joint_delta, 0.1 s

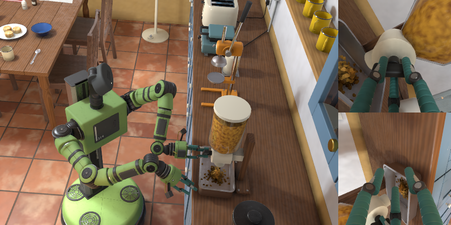R joints 91 11 -61 66 -112 65 71, 683 58 152, 60 52 -60, -7 -72 -69, 41. L joints 137 9 -146 109 -125 97 -134, 592 241 178, 71 70 0, -1 0 100, 28. Torso joints 596. Camera 1272 -708 1501, -51 52 -69, 67 74 6

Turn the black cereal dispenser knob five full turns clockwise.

R500501500500500500500500 L498498501495504502499472
